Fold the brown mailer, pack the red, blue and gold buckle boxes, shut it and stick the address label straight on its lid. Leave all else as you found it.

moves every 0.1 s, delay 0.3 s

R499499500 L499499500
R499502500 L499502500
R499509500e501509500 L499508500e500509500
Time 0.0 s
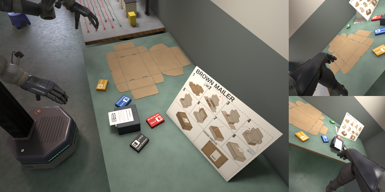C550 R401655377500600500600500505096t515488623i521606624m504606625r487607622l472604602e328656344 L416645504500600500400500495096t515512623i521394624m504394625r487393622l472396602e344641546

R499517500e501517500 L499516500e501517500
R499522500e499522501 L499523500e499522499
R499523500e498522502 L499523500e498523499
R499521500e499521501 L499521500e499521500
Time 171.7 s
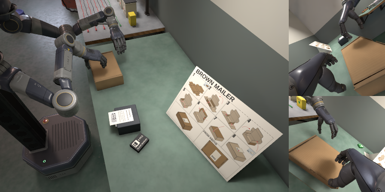C550 R433673452496600509590500543054t515507624i521575625m504577626r487577622l473578609e424644361 L458682498512594468466535587078t515500624i521406626m504406625r487406621l473407608e377664517

R506495473502502492500t500511500l500496500 L489482517
R510493458503504488500t500502500i500497500e480504456 L481476526502497500500t500492500i500506500m500507500r500508500l500513502
R510493453503505486500t500501500i500499500e473504451 L476482529504490502500t500487500i500511500m500512500r500512500l500516502
R510493454503504486500t500502500i500499500m500499500e466507452 L474489529505485504500t500488500i500511500m500512500r500512500l500513501
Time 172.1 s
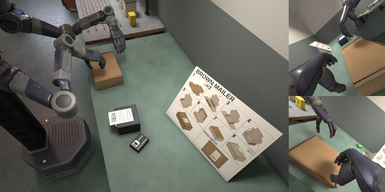C550 R435672447501599510591494542032t515521624i521568626m504569626r487569622l472572609e422645355 L456678501512594468466535587078t515500624i521406626m504406625r487406621l473407608e376663519

R511493455502504487500t500508499i500497499m500498499e461507453 L474492530505483505500t500489500i500511500m500512500r500512500l500504500
R511494455502504487500t500502500i500501500m500499500e454507456 L474493530505483505500t500492500i500510500m500505500r500505500l500501500
R511494454502504487500t500501500e445509458 L475493530505483505500t500497500i500505500m500505500r500505500
R511493454502505487500m500501500e440509462 L475492530505483505500t500497500i500504500m500503500r500503500
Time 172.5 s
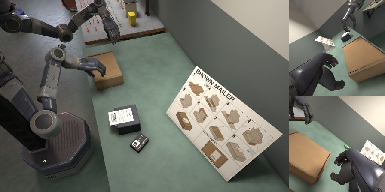C550 R440669427523596514590473535027t515525624i521566625m504567625r487568622l472570609e407648334 L445672515514596477447527581052t515486624i521419626m504420626r487420622l473423609e367668524

R511493454503505486500e434508470 L474492530505483505500i500503500m500502500
R509495463502504489500 L474492530505483504500t501488498i500508499m500504499
R504498481501502495500 L475492530505483504500t500499500i500500499m500501500
L480494525504486504500i500498500
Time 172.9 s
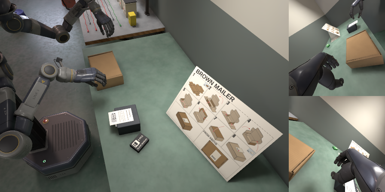C550 R447666406544589515584454528026t515526624i521567625m504567625r487568622l472570609e380652317 L434669529511599488426516565041t515481624i521426626m504425625r487425622l473423609e359671528

L490497512
L498499502501499501500
hold
L499499499
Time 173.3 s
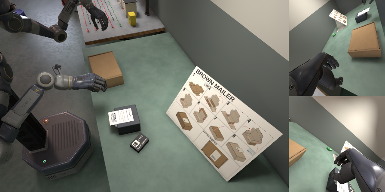C550 R448666402548587515583450526027t515526624i521567625m504567625r487568622l472570609e373652315 L426667539508600495414510550038t515480624i521426625m504426625r488425622l473423609e355672531

hold
R499499500
B492499493
B477496480
R496498498500500499500 B462494468
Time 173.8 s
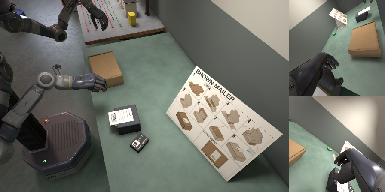C550 R448666402548587515583450526027t515526624i521567625m504567625r487568622l472570609e373652315 L426666539507600495414509551039t515480624i521426626m504426625r488425622l473423609e355671531

B454493462
B454494462
B463495468
B478497480
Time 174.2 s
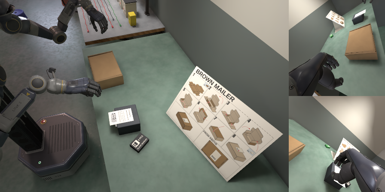C550 R436666388549587511584450520027t515526624i521567625m504567625r487568622l472570609e349652305 L423667526507600495418509557039t515480624i521426626m504426625r487425622l473423609e351672521

hold
hold
hold
hold
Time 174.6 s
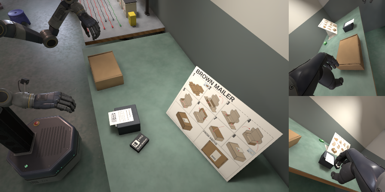C550 R417665372550586508585449513027t515526624i521567625m504567625r487568622l472570609e331653298 L417666511507600495423509563039t515480624i521426626m504426625r488425622l473423609e347671514

hold
hold
hold
hold
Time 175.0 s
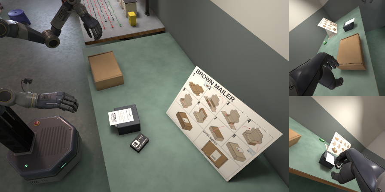C550 R420666373550587508585450513027t515526624i521567625m504567625r487568622l472570609e332653299 L419667512507600494423509563039t515480624i521426626m504426625r487425622l473423609e347671514

hold
hold
R516508502501497494500
R535517505503493489500
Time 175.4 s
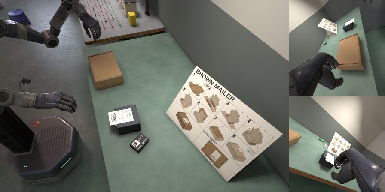C550 R420666373550586508585450513027t515526624i521567625m504567625r487568622l472570609e332653299 L418667512507600494423509563039t515480624i521426626m504426625r487425622l473423609e347671514

R541521507503491488500
R540521506503492487500
R535522503504494486500
R528523499504496485500
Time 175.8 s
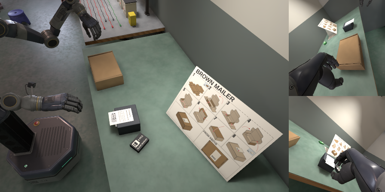C550 R430670374557581513579441517027t515526624i521567625m504567625r487568622l472570609e332661303 L418666512507600494423509563039t515480624i521426626m504426625r487425622l473423609e347671514

R520523494504500484500
R513523492504503484500
R510524491504504485500
R509523492504504486500
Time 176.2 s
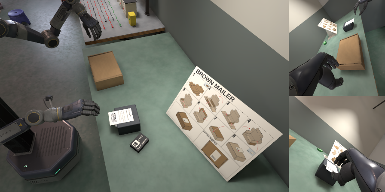C550 R445680375572566522563425519027t515526624i521567625m504567625r487568622l472570609e326681318 L418667512507600494423509563039t515480624i521426626m504426625r487425622l473423609e347671514

R505514496503503491500
hold
hold
R498499499
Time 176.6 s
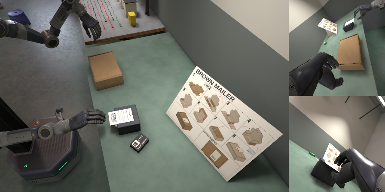C550 R451689372585548521546412511027t515526624i521567625m504567625r487568622l472570609e319695345 L418667512507600494423509563039t515480624i521426626m504426625r487425622l473423609e347671514

hold
R500499500
R506499502
R511500503
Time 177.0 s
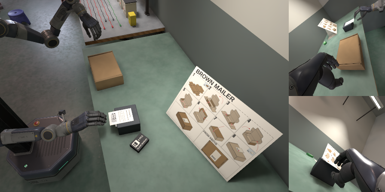C550 R451689371586547521545412511027t515526624i521567625m504567625r487568622l472570609e319695345 L418666512507600494423509563039t515480624i521426626m504426625r487425622l473423609e347671514

R514500504
R514500503
R514500503
R512499503
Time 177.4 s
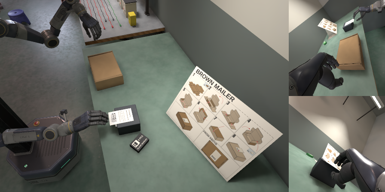C550 R454689373586547521546412511027t515526624i521567625m504567625r487568622l472570609e324696346 L418667512507600494423509563039t515480624i521426626m504426625r487425622l473423609e347671514

R507499502
hold
hold
Rt500504500i500496500m500496500r500496500l500496500
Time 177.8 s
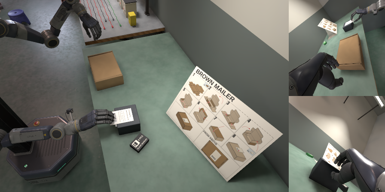C550 R461690374586547521546412511027t515526624i521567625m504567625r487568622l472570609e330696346 L418667512507600494423509563039t515480624i521426626m504426625r487425622l473423609e347671514

Rt500505500i500495500m500495500r500495500l500495500
Rt500505500i500495500r500495500l500495500
Rt500504500i500494500m500495500r500495500l500495500
Rt500504500i500495500m500495500r500495500l500495500
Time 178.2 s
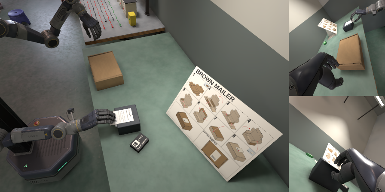C550 R461690374586547521546412511021t515529624i521564626m504564625r487565622l472567609e330696346 L418667512507600494423509563039t515480624i521426626m504426625r487425622l473423609e347671514

Rt500504500i500494500m500495500r500495500l500495500
Rt500504500i500494500m500495500r500495500l500495500
Rt500504500i500494500m500495500r500495500l500495500
Rt499505500i500499499m500495500r500494500l500495500
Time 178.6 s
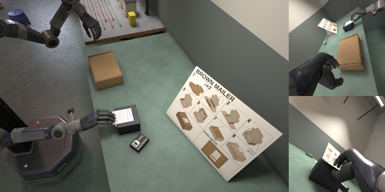C550 R461690374586547521546412511010t515534624i521558626m504559625r487559622l472561609e330696346 L418667512507600494423509563039t515480624i521426626m504426625r487425622l473423609e347671514

Rt499505500i500500499m500499500l501495500
Rt500505500
Rt501508497i499493498m500496498r500498499l500496500
R499499499t503524489i499484495m501491496r501495498l500497500
